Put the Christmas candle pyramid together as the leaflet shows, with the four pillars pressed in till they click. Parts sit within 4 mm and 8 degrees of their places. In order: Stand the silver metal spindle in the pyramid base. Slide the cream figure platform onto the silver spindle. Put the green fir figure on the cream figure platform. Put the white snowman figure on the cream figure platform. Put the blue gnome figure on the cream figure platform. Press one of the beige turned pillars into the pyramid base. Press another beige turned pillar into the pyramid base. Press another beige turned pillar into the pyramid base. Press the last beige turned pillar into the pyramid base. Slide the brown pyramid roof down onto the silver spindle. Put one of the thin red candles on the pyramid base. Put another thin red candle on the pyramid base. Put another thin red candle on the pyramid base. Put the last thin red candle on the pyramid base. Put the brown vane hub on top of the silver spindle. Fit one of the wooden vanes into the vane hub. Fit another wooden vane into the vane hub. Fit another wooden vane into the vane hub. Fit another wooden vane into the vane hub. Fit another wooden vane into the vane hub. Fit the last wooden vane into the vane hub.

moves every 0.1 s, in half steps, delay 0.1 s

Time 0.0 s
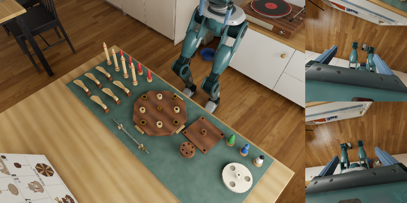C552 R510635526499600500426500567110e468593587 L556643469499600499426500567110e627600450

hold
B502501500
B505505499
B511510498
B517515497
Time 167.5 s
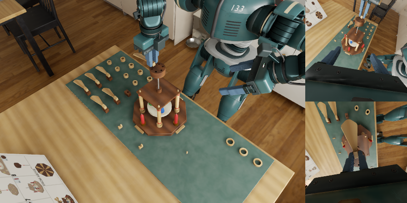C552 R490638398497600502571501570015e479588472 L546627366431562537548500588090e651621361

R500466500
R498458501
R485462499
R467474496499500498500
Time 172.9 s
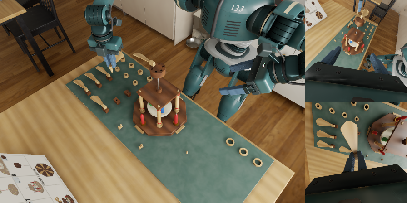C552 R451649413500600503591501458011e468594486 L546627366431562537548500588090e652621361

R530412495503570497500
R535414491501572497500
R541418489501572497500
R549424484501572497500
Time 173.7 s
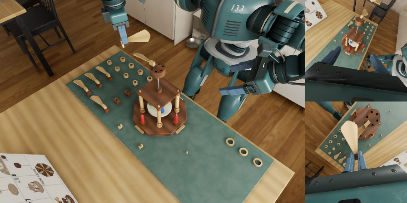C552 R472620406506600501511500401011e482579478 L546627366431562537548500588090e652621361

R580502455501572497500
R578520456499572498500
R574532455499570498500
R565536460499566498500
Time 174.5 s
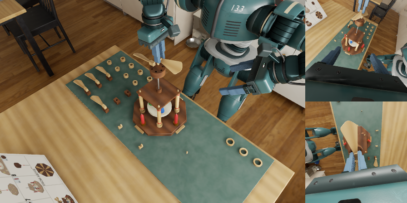C552 R498630390506600494430500428011e495575469 L546627366431562537548500588090e652622361

R507504496
R500500500
hold
hold
hold
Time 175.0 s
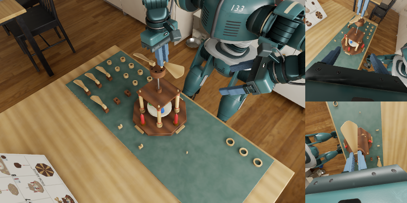C552 R499631389506600493428500431011e495575469 L546627366431562537548500588090e652622361

R499504498498500501500
R499510498496500501500
R499512498
R497510499
R500508500
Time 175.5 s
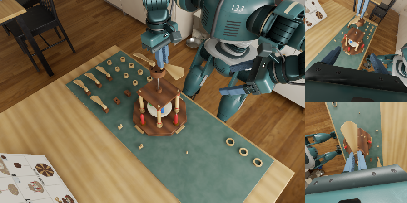C552 R499632389505600492428498431011e494575469 L546627366431562537548500588090e652622361

R500508500
R500506500
R500506500
R500506500
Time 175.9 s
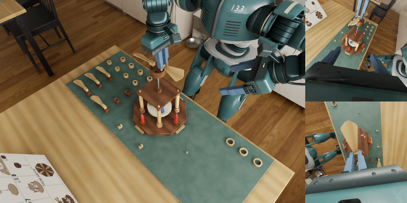C552 R499634389505600492428498431011e494576469 L546627366431562537548500588090e652622361

R500506500
R499508498501500502500
R501510497
R503512497503500503500
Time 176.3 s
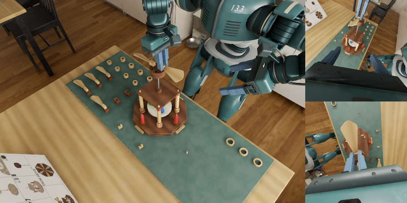C552 R499636389505600492428498431011e494576469 L546627366431562537548500588090e652622361

R503512497504500505500
R501510497504500505500
R501510497504500505500
R501510497504500505500
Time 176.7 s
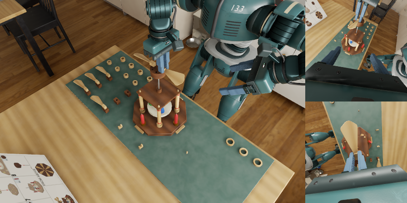C552 R500638388502600494428497431011e495576467 L546627366431562537548500588090e652622361

R501508497
R502502499501500502500
R500500500
hold
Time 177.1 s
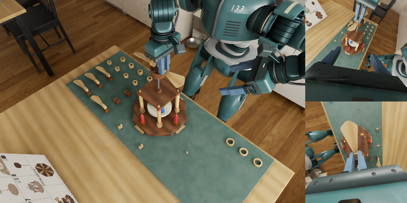C552 R500639388499600496428497431011e497577466 L546627366431562537548500588090e652622361

R500500500500500500510
R500500500500500500504
hold
hold
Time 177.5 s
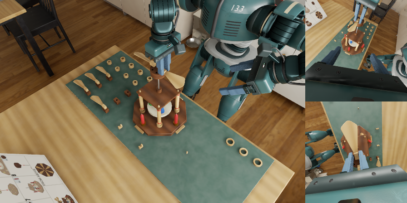C552 R500639388499600496428497431015e497577466 L546627366431562537548500588090e652622361

hold
hold
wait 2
R500492500
R500482500
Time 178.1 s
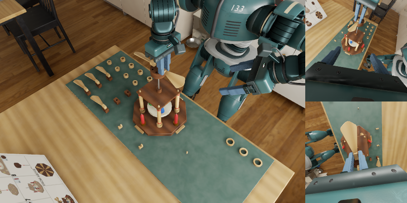C552 R500639388499600496428497431015e497577466 L546627366431562537548500588090e652622361

R502466499
R500456500500496500500
R484456501500478500500
R465464501500458500500
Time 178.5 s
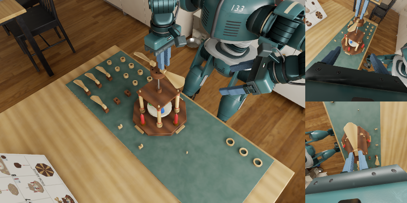C552 R499630388500600496433497426015e498576466 L546627366431561537548500588090e652622361

R444484501502442499500
R429502502503432501500e472528492
R427522502501428502500e467530496
R432536505499428503511e464530499
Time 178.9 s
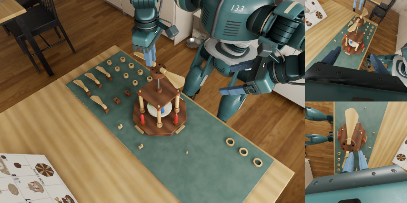C552 R488629388501600498466498406015e493580465 L546627366431562537548500588090e652622361

R435546508501428502500
R438552509501428502500
R442554510501428502500
R445558511499426503500
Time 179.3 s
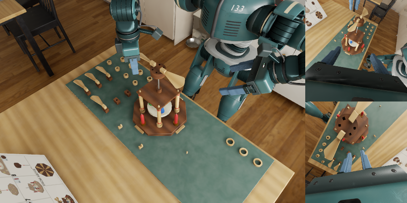C552 R473640390501600500524499403026e484589465 L546627366431562537548500588090e652622361

R449558510498428501500
R449560510500428500500
R449562510501428502500
R452562509499428503500
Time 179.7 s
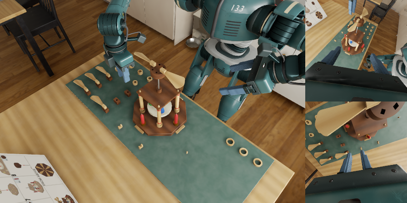C552 R462653393501600501569500428026e477597466 L546627366431562537548500588090e652622361

R453562511499428503500
R453562511499428503500
R453564511498428501500
R454564513498428501500
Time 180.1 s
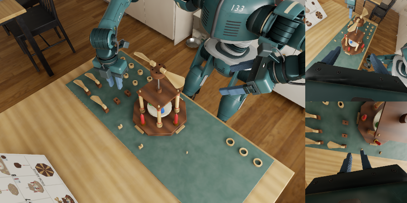C552 R453666395500600501596500472026e472606468 L546627366431562537548500588090e652622361

R456564512498428501500e486536502
R456564512499428503500
R456564512499428503500
R458564512500430500500
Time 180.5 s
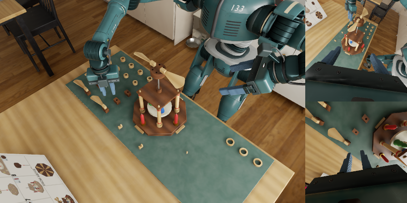C552 R443679398499600500597501524026e469614468 L546627366431562537548500588090e652622361

R459560511500434500500
R465556509498438501500
R471546509498448501500
R477536507500460500500
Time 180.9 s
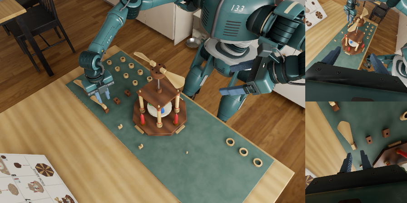C552 R436691400499600500578500563026e469623467 L546627366431562537548500588090e652622361

R486520502500478500500
hold
R500500500
hold
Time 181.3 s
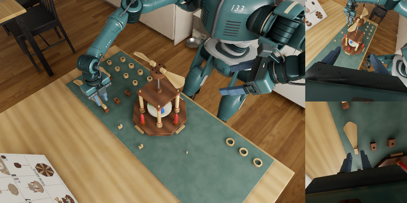C552 R434694400499600500571500570026e469626466 L546627366431562537548500588090e652622361

hold
R498510501
R498522501498502501500
R500536500
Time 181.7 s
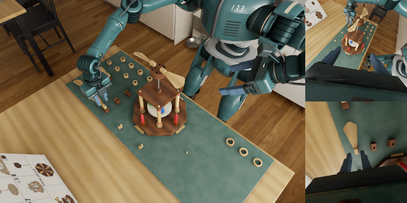C552 R434696400499600500571501570026e469627466 L546627366431562537548500588090e652622361

R498538501501502502500
R499530498
R499516498
R500506500
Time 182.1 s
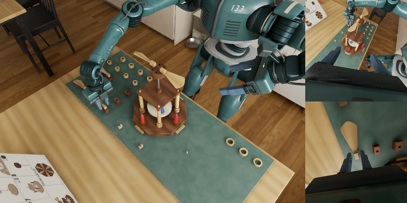C552 R434702400498600500572501569026e470630465 L546627366431562537548500588090e652622361

hold
hold
R500500500500500500474
hold
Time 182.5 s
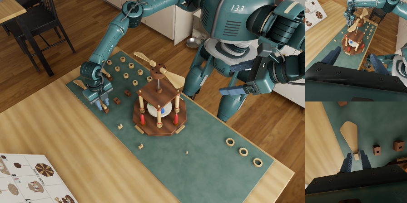C552 R434702400498600500572501569026e470630465 L546627366431562537548500588090e652622361

hold
hold
hold
hold
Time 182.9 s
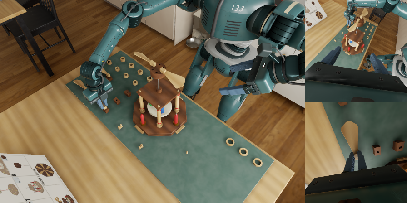C552 R434702400498600500572501569011e470630465 L546627366431562537548500588090e652622361

hold
hold
hold
R500490500
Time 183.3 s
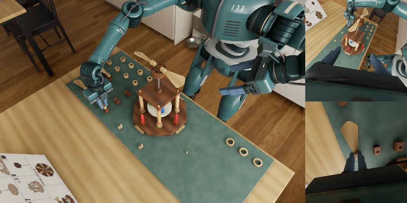C552 R434702400498600500572501569011e470630465 L546627366431562537548500588090e652622361

R500478500
R502460499
R504444499500498500500
R512428498499488498500
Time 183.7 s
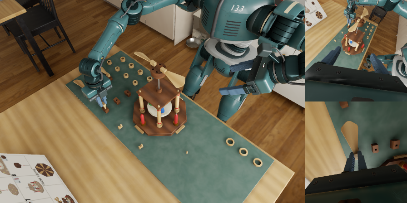C552 R434696400498600500572501569011e469628466 L546627366431562537548500588090e652622361

R522414497500476500500
R534402495500466500500
R545398496501464502500e500434515
R551398494502464499500e511434513
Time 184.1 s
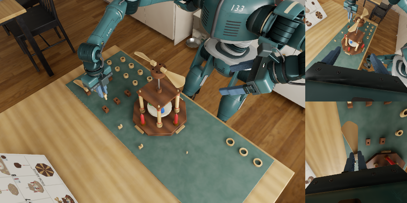C552 R439678399498600500558501581011e468618469 L546627366431562537548500588090e652622361

R555398495502464499500
R559400494502462499500
R561400493501462502500
R564404490501462502500
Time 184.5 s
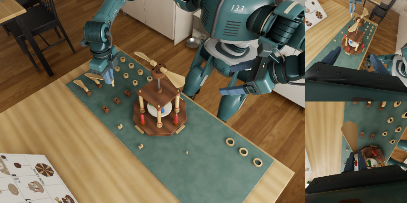C552 R452654398497600500531501595011e471602472 L546627366431562537548500588090e652622361

R566406489500464500500
R570410490500464500500
R575414491501462502500
R582426488501464502500
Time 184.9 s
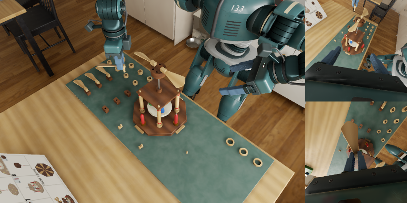C552 R467635396496600500506501600011e477593470 L546627366431562537548500588090e652622361

R587440484500466500500
R581470484502470499500
R571498486502474499500
R553518487500480500500e510494493
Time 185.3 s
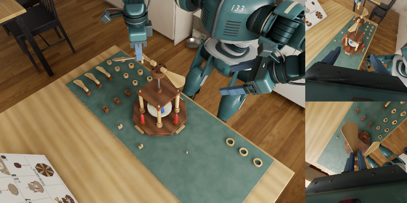C552 R482628393496600500485500599011e482589468 L546627366431562537548500588090e652622361

R533524491498486501500e503498497
R514516498
R504506499500498500500
hold
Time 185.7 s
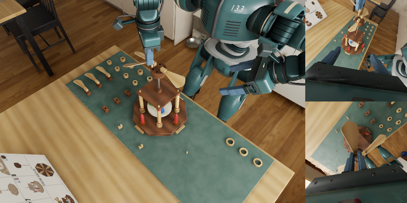C552 R488631392495600499477500597011e483589467 L546627366431562537548500588090e652622361

R500500500
hold
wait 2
R500502500502498499500
R502508499504496499500
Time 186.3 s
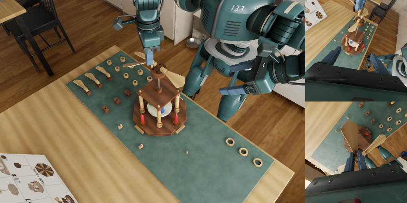C552 R488631392496600499477500597011e483589466 L546627366431562537548500588090e652622361

R503512501504496499500
R503512501
R500510500
R500508500
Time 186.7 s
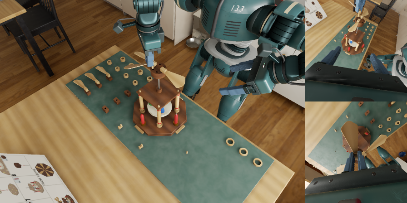C552 R489633392496600501475498597011e483590466 L546627366431562537548500588090e652622361

R500506500
R500506500
R500506500
R500506500
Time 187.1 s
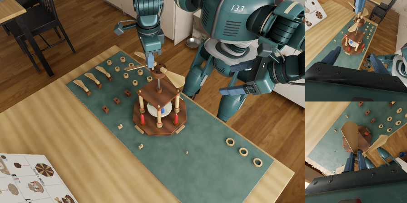C552 R489634392496600501475498597011e482590466 L546627366431562537548500588090e652622361

R500506500
R498510501
R497512499
R499512498
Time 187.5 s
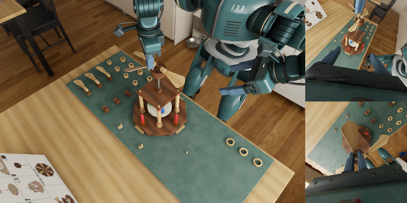C552 R488636392496600501475498597011e482591466 L546627366431562537548500588090e652622361

R499510498
R499510498
R497508499498498501500
R500504500
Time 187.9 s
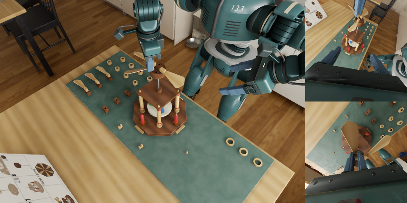C552 R488639391496600501475498597011e481592466 L546627366431562537548500588090e652622361

hold
R500500500
hold
hold
hold
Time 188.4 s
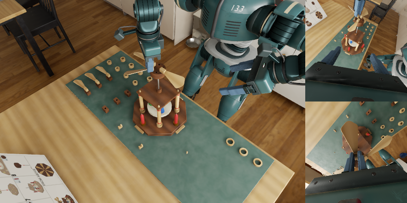C552 R488639391496600500474499597011e481592466 L546627366431562537548500588090e652622361

hold
hold
R500500500500500500510
R500500500500500500504
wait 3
